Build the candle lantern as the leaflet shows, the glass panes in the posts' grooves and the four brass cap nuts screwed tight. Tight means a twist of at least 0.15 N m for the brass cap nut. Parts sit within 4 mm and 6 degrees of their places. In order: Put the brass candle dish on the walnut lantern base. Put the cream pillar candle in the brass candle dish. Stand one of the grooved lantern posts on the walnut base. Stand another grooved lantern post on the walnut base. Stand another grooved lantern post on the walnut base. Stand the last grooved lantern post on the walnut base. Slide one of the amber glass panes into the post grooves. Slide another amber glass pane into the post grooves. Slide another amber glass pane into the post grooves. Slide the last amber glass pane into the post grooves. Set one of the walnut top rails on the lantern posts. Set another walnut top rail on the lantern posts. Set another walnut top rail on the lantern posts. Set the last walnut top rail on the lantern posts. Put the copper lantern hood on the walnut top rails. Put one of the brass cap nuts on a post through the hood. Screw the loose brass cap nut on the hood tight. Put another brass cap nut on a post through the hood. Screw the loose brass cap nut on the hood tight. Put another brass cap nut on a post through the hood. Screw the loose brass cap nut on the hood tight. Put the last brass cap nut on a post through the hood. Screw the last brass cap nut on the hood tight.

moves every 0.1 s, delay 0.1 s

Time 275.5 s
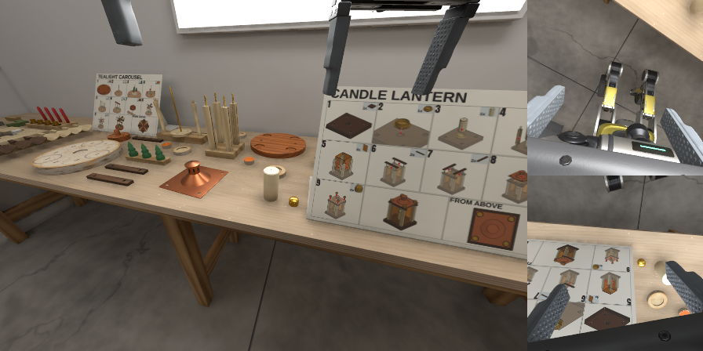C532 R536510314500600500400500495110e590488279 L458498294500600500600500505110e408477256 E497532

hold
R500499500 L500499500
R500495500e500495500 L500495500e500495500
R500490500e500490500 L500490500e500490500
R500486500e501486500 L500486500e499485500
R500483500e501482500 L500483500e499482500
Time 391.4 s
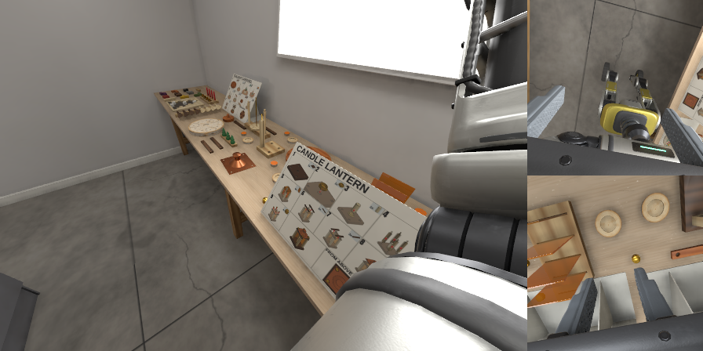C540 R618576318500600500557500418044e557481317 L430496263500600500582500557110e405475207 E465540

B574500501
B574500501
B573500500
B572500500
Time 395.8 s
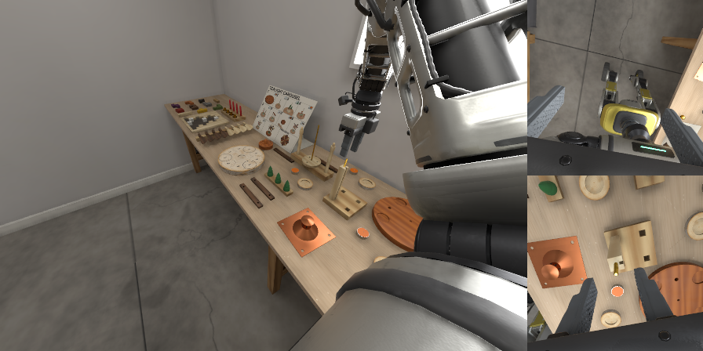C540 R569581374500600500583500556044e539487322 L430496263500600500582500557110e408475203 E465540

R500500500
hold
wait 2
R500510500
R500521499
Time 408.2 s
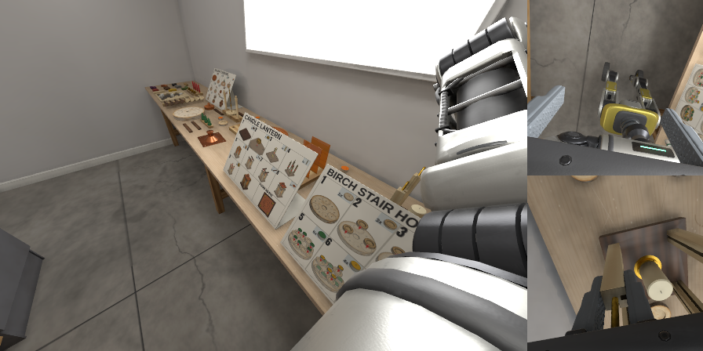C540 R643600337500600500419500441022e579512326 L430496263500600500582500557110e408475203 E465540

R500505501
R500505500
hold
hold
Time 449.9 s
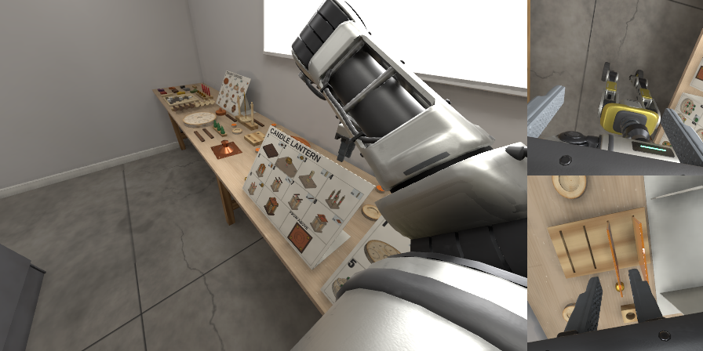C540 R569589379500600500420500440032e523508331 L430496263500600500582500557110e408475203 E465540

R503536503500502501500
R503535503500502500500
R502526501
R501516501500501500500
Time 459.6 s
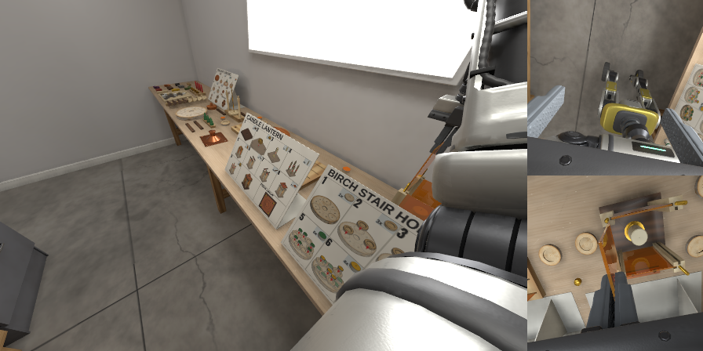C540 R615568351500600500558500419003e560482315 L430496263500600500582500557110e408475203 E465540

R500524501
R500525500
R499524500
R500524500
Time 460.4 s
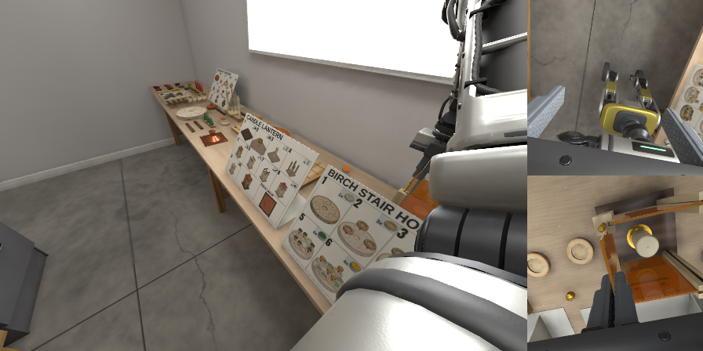C540 R614589351500600500558500419003e566491320 L430496263500600500582500557110e408475203 E465540

R500524500
R500522500
R500519500
R500513500
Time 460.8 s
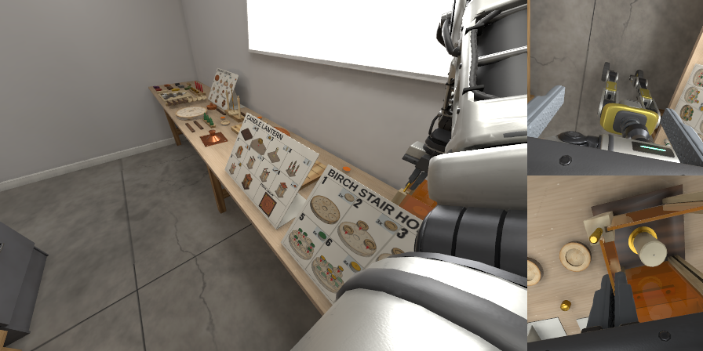C540 R614599351500600500558500419003e569496323 L430496263500600500582500557110e408475203 E465540

R500508500
hold
hold
hold
R501501501 L501497501
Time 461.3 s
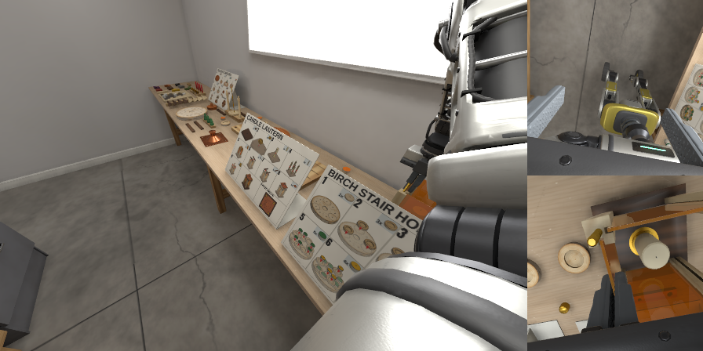C540 R615600352500600500558500419003e570497323 L430496263500600500582500557110e408475204 E465540

hold
hold
hold
R500500500 L500497501e506496497
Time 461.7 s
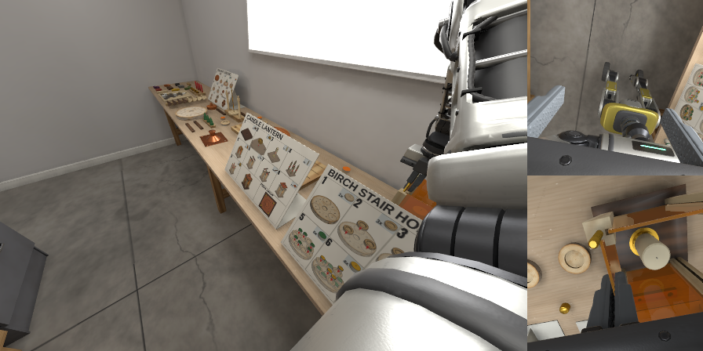C540 R615600351500600500558500419003e570496323 L430495262500600500582500557110e408475204 E465540

hold
hold
hold
hold
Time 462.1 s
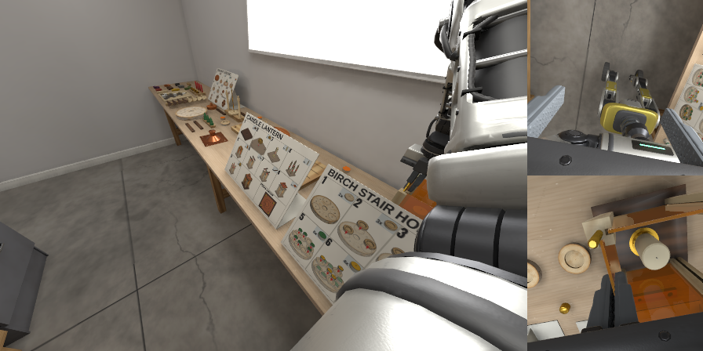C540 R615600351500600500558500419003e569496323 L430494263500600500582500557110e409473203 E465540

R500500500500500500530
hold
hold
hold
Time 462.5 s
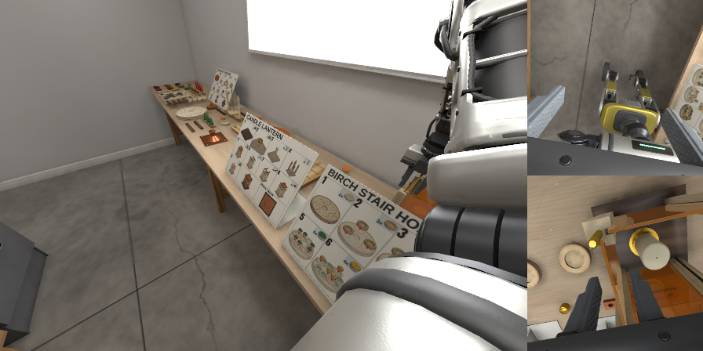C540 R615600351500600500558500419033e569496323 L430494263500600500582500557110e409474203 E465540

R500493500
R500483499
R499472499
R499464500
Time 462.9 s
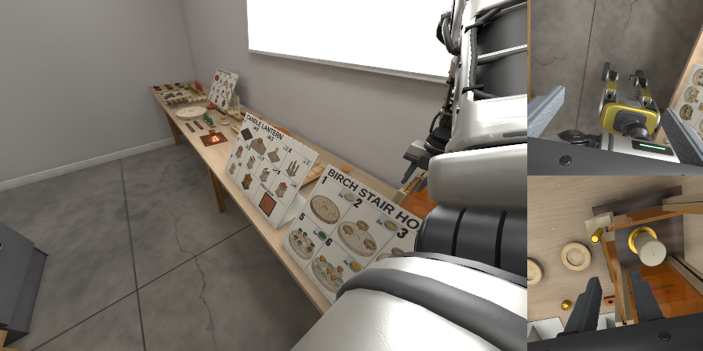C540 R614593351500600500558500419033e567492321 L430494263500600500582500557110e409474203 E465540

R500469500
R500485500
R501497500 L501500500
hold
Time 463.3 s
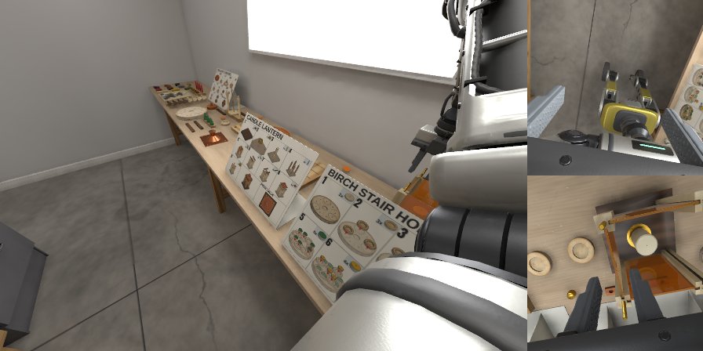C540 R614584351500600500558500419033e564489319 L430494263500600500582500557110e409474203 E465540

hold
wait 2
R500501500
hold
hold
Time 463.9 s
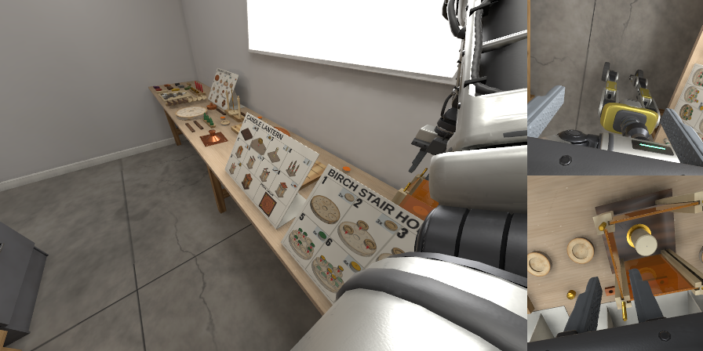C540 R615585351500600500558500419033e564489320 L430494263500600500582500557110e409473203 E465540

hold
B504500500
B516500501
B532500502
B545500502
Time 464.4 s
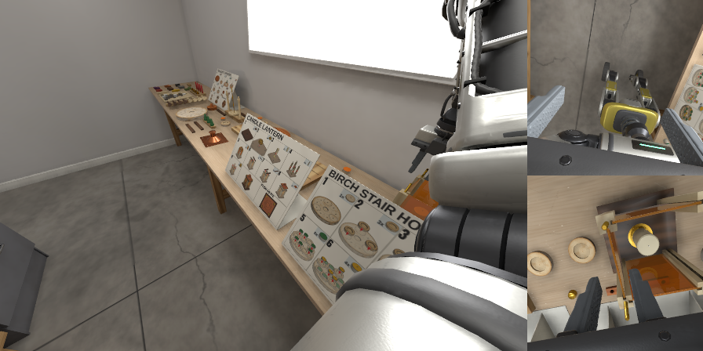C539 R614585351500600500558501419033e562489322 L431494262500600500582500557110e407474205 E465540

B553500502
B554500503
R500500500 B547500503
B535500502
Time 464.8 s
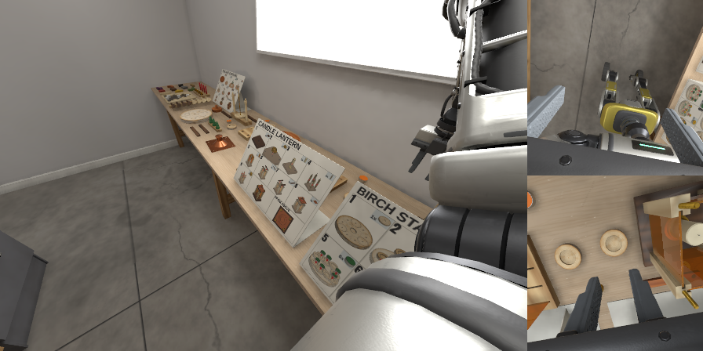C540 R615585351500600500558500419033e563489321 L430494263500600500582500557110e408473204 E465540

B519500501
hold
hold
hold
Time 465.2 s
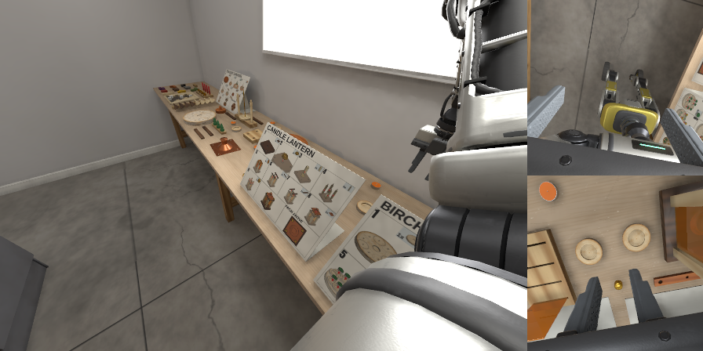C540 R614585351500600500558500419033e564489319 L430494263500600499582500557110e410473203 E465540

hold
hold
hold
hold
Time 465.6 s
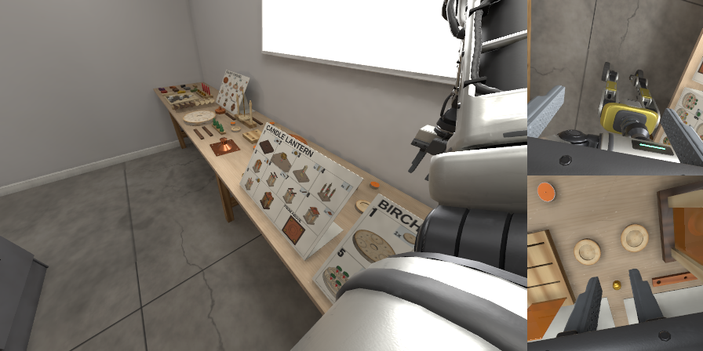C540 R614585351500600500558500419033e564489319 L430494263500600500582500557110e409473203 E465540

hold
hold
R489498505500509500500
R477498511500518500500
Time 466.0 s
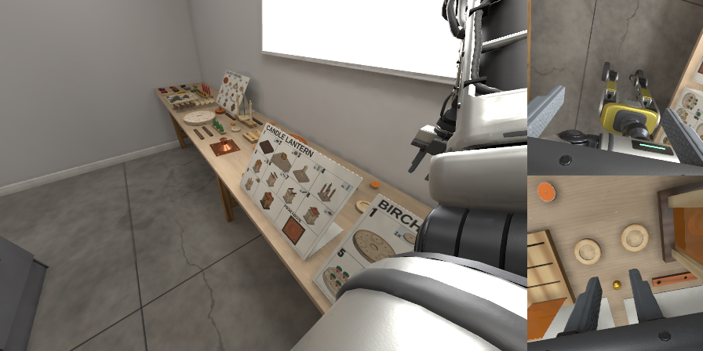C540 R614585351500600500557500418033e563489320 L430494263500600500582500557110e409474203 E465540

R466499517500526500500
R460500520500531500500
R457500521500534500500
R456500521500534500500
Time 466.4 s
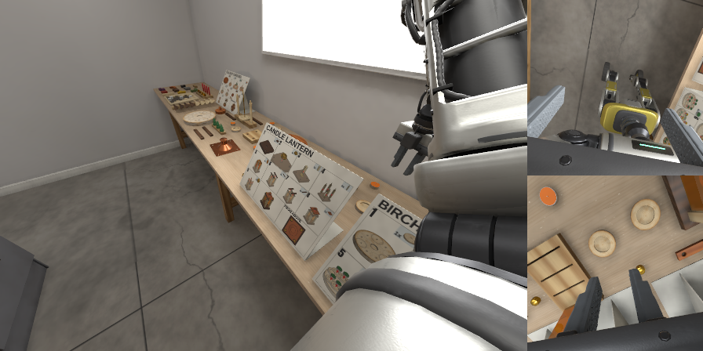C540 R599584359500600500519500402033e546491325 L430494263500600500582500557110e409473203 E465540

R455500521500534500500
R455500521500535500500e462511503
R456500522500535501500
R457500521500535501500
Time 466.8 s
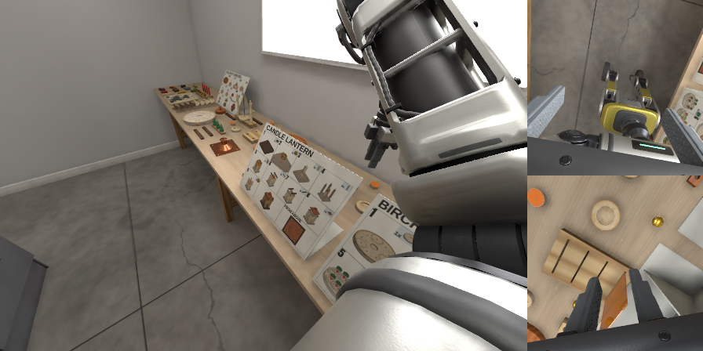C540 R580584368501600500468500405033e529496326 L430494263500600500582500557110e410473203 E465540

R457500521500534500500
R459500520500532500500
R468502515500527500500
R478505511500520500500
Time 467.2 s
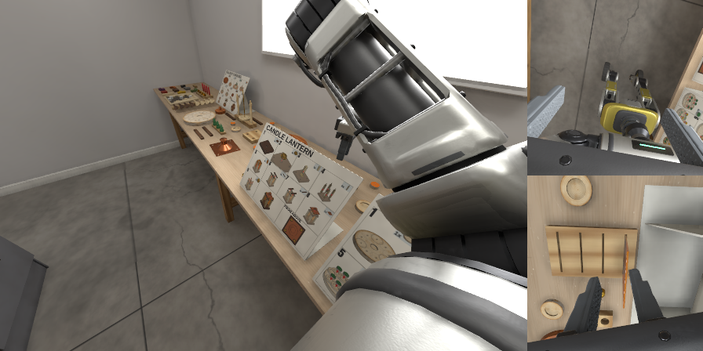C540 R562584377500600500428500431033e517503326 L430494263500600500582500557110e410473203 E465540

R488510506500512501500
R496512502501505501500
R500508500
R501503500500500500500
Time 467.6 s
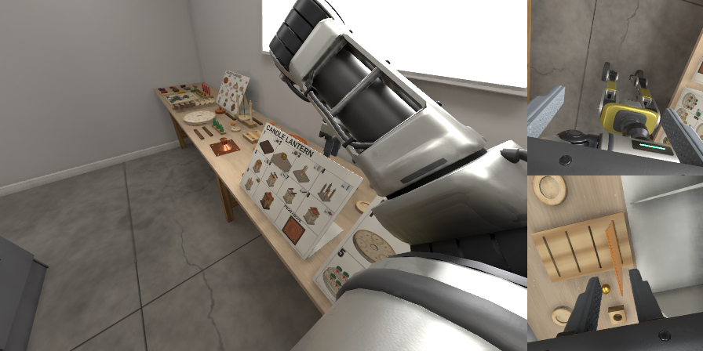C540 R557589379500600500418500443033e515507327 L430494263500600500582500557110e409473203 E465540

hold
hold
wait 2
R500499499
hold
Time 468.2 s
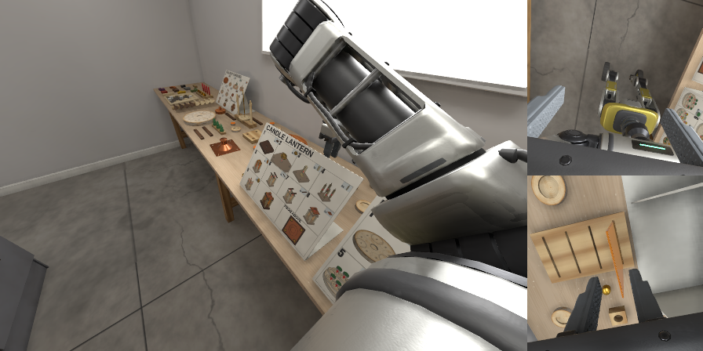C540 R557589379500600500418500443033e515507327 L430494263500600500582500557110e409474203 E465540

R500499500
hold
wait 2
R497514500500501500500
R494528499e499511504
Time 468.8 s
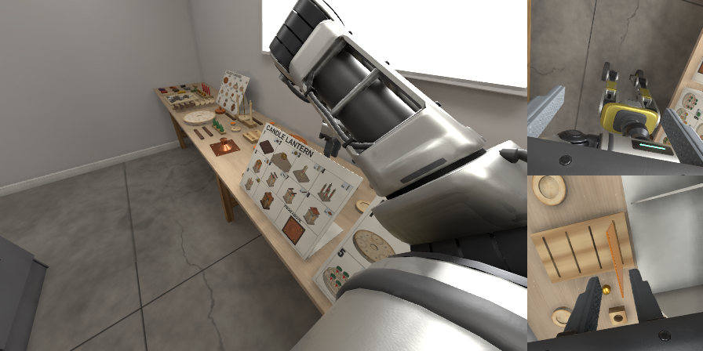C540 R557589379500600500418500443033e515508327 L430494263500600500582500557110e409473203 E465540

R495536499
R498535500
R500527500
R500517500
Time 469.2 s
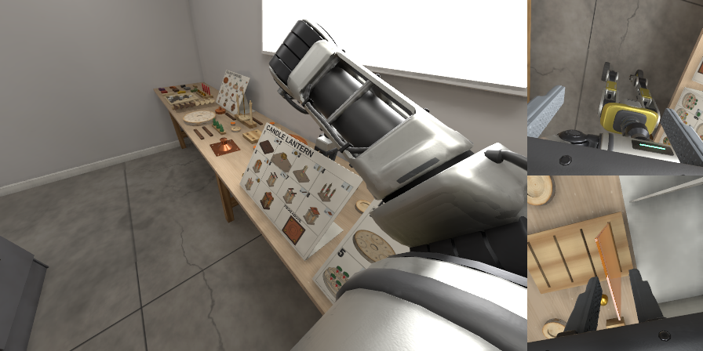C540 R555604378500600500417500444033e515515330 L430494263500600500582500557110e409474203 E465540

R500508500
hold
hold
R500500500500500500468
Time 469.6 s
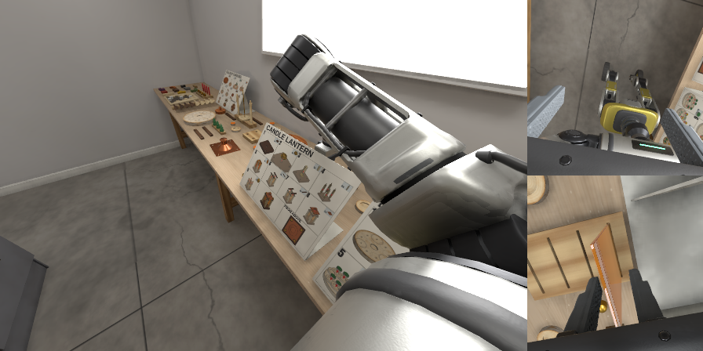C540 R556607378500600500417500444033e515516330 L430494263500600500582500557110e409474203 E465540

hold
hold
hold
R500499500
R500494500
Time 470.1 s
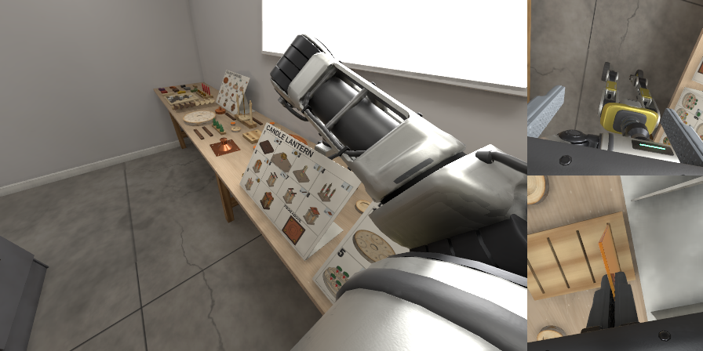C540 R556607379500600500417500444003e515516330 L430494263500600500582500557110e409474203 E465540

R500487500
R500477500500499500500
R500468500500496500500
R500457500500490500500
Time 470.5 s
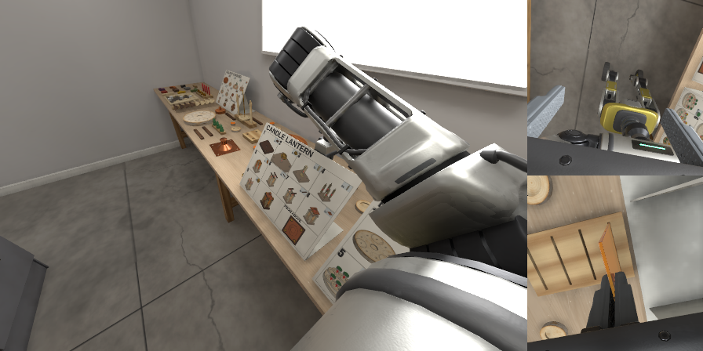C540 R556600378500600500418500443003e514511328 L430494263500600500582500557110e409474203 E465540

R500450500500484500500e501470488
R500446500500482500500e503469486
R501446499500482500500e504471486
R505447497500482500500e506473486
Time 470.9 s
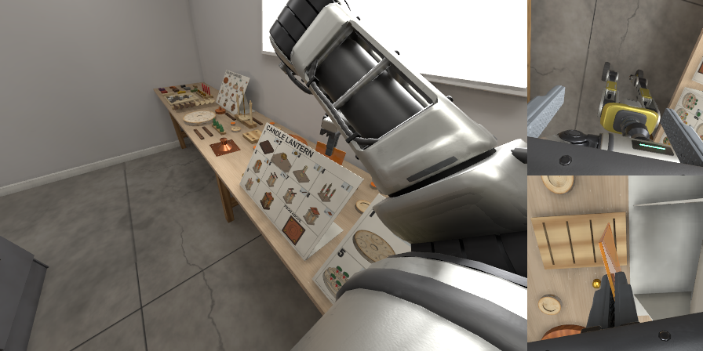C540 R556578378500600500433500426003e515498323 L430494263500600500582500557110e409473203 E465540

R509448495500482500500e509474486
R516451490500482500500e513474486
R524455486500482500500e516475487
R532463481500482500500e520476488
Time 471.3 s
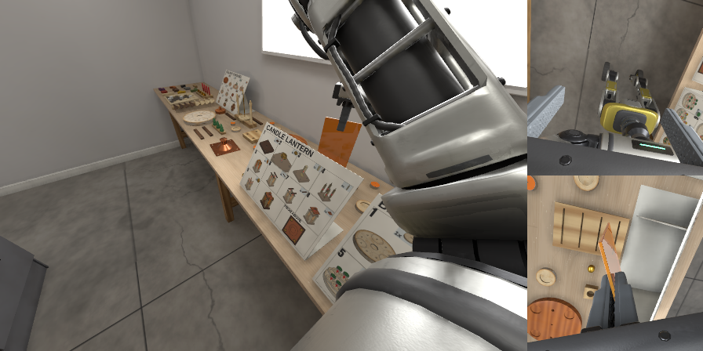C540 R561556375500600500456500410003e521487317 L430494263500600500582500557110e410473203 E465540

R537471478500482500500e523478488
R541480475500482500500e525480488
R544487473500482500500e527483489
R546493472500482499500e529485490
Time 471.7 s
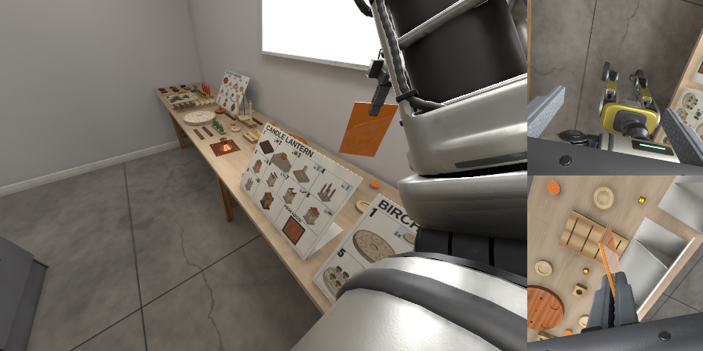C540 R577545365500600500482500402003e531478312 L430494263500600500582500557110e409474203 E465540

R546497473500482499500e531487490
R546499472500482500500e533489490
R546500472500482500500e534492489
R546500472500482500500e531496492
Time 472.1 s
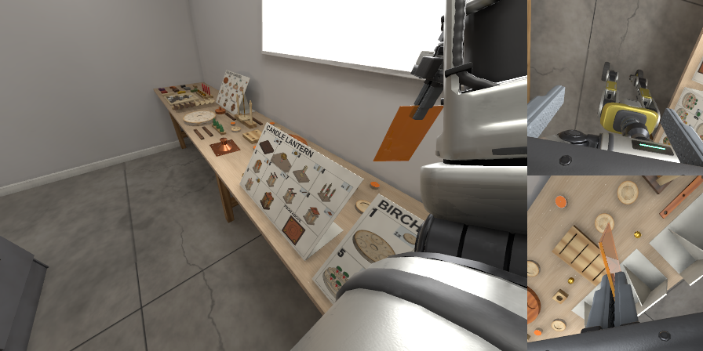C540 R598544353499600500509500400003e546473307 L430494263500600500582500557110e409474203 E465540

R546500472500482499500e525502500
R546500472499482499500e522507506
R545500473500481499500e523510508
R544499474500482500500e524512509
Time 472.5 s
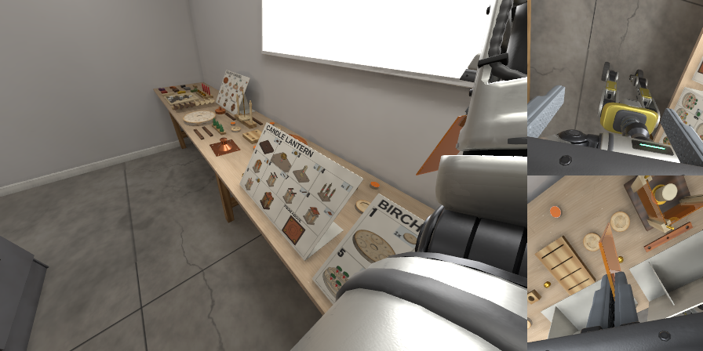C540 R618544341500600500535500406003e557475308 L430494263500600500582500557110e409474203 E465540

R542499474500483500500e525513509
R533500480500487499500e521512506
R522500487500491499500e515507501
R510499493
